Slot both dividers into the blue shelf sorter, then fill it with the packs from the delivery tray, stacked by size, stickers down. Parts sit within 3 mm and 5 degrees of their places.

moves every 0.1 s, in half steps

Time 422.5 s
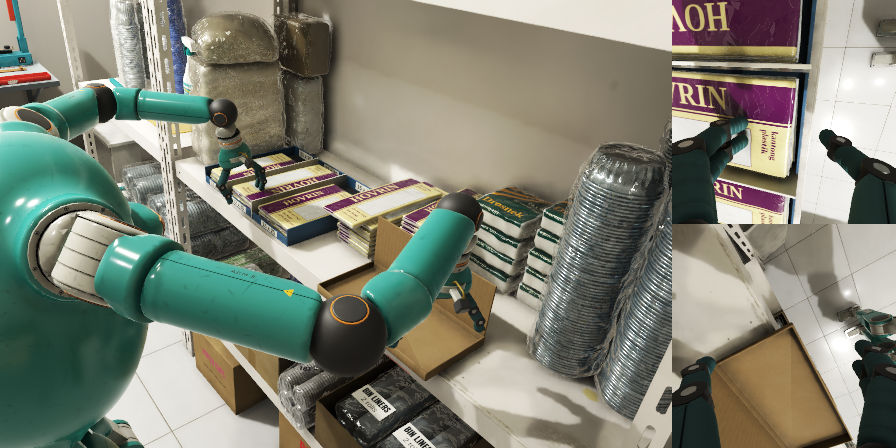C530 R551655431500600500403500476126t500417641i512582642m488582642e508604371 L444666583517598513423521440078t500548645i512453646m488452647e360605570

hold
hold
L497502503
Lm500501500
hold
Lm500502500
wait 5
Lm500502500
hold
hold
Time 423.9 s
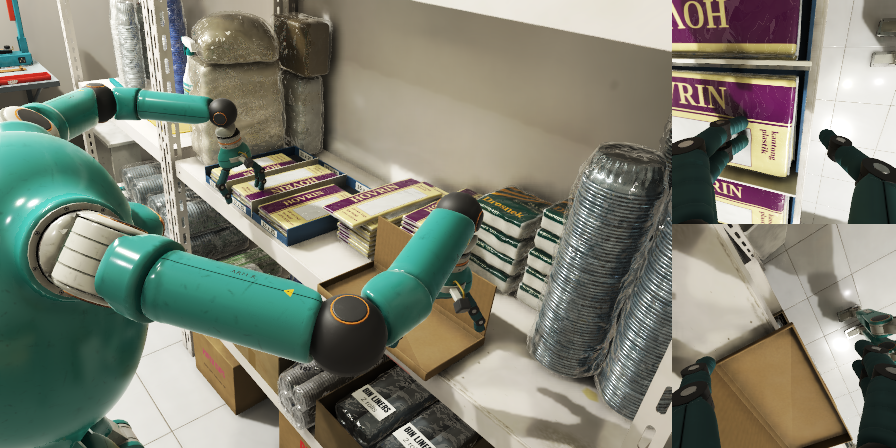C530 R551655431500600500403500476126t500417641i512582642m488582642e508604371 L444666583517598513423521439078t500548645i512453647m488452646e360605570

Li500499501
hold
Lm500503501
Li500499500
hold
Lm500503500
hold
hold
hold
Li500498499
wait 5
Lm500503500
hold
hold
L499498501
L499494501
L497484500m500504499
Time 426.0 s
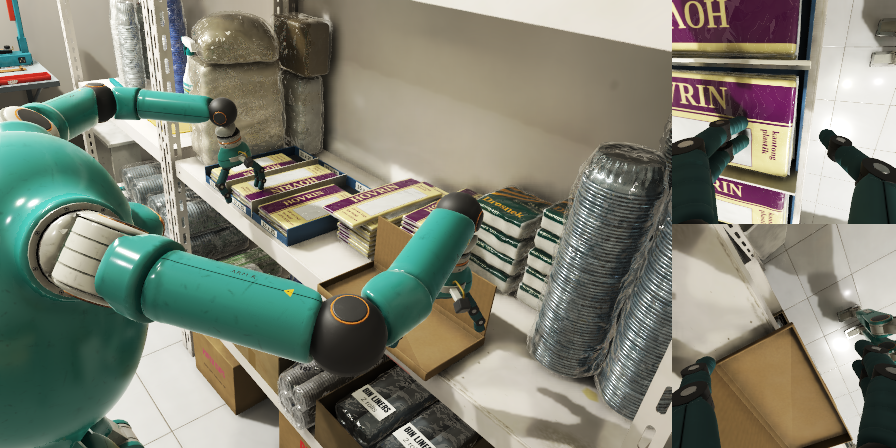C530 R551655431500600500403500476126t500417641i512582642m488582642e508604371 L444666583517598513423521439077t500548645i512453646m488454647e359605570

L494472494t500504500i500496501m500499500
L487458485t500511500i500489500m500488500
L475450477i500491500m500487500
L462442470m500490500
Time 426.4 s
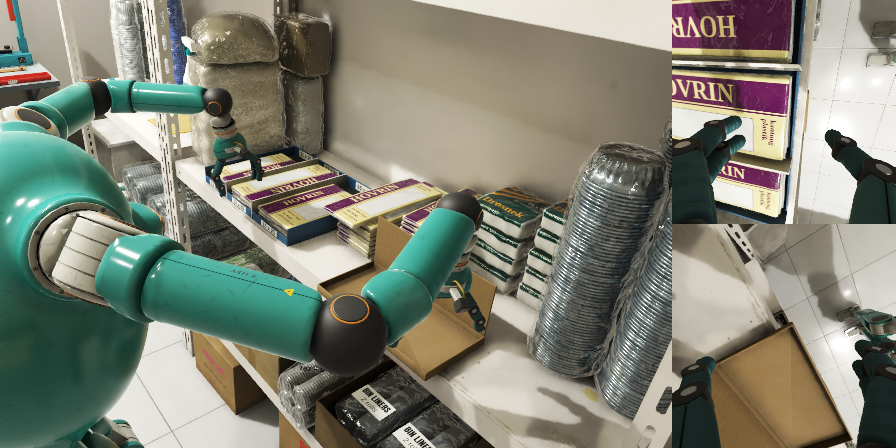C530 R551655431500600500403500476126t500417641i512582642m488582642e508604371 L441658580517598513424521439094t500556646i512444647m488447647e356601570

L452438463
L448436459i500499500
L448438456
L452444460
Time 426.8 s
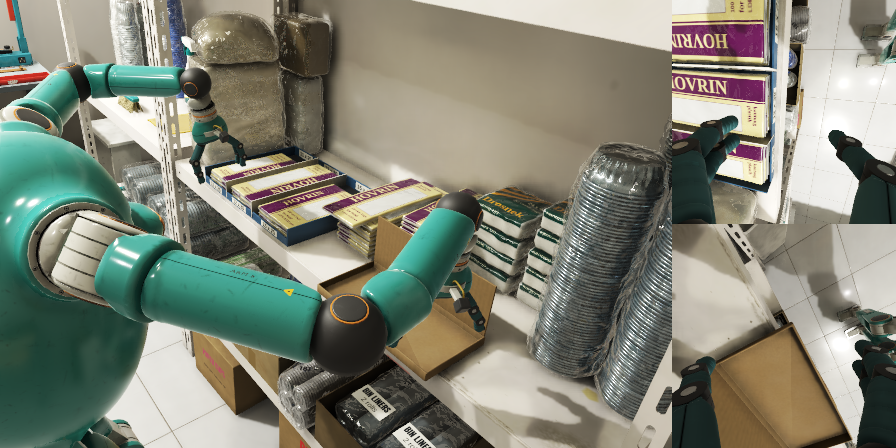C530 R551655431500600500403500476126t500417641i512582642m488582642e508604371 L430644572517598513424521439099t500558646i512442647m488443647e346593569

L458450466
L468464475
L478476485
L490488493
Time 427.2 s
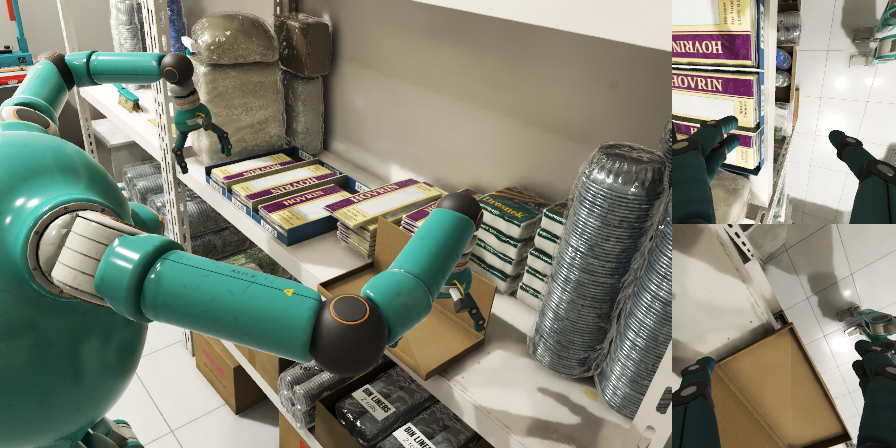C530 R551655431500600500403500476126t500417641i512582642m488582642e508604371 L423636566517598513424521439099t500559646i512442647m488443647e339587568

hold
hold
hold
hold
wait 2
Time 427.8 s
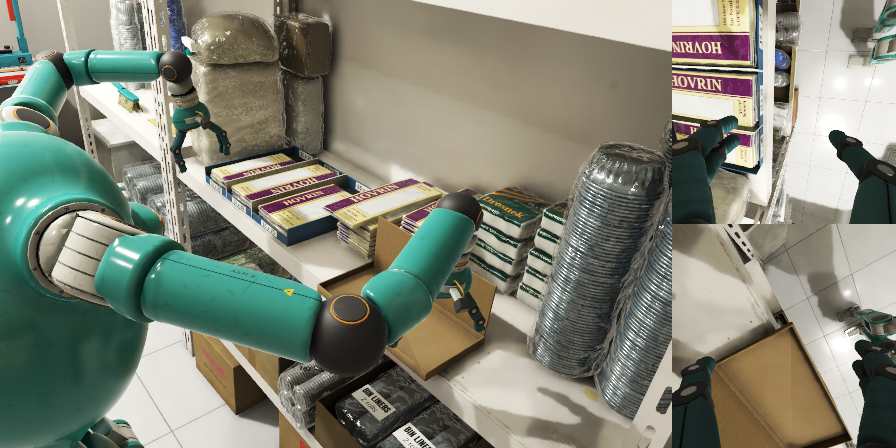C530 R551655431500600500403500476126t500417641i512582642m488582642e508604371 L422635566517598513424521439099t500559646i512442647m488443647e339587568

L502504510t500507500i500493500m500493500
L503510523t500512501i500485500m500484500
L504518540i500487500m500486500
L506524555t500508500i500492500
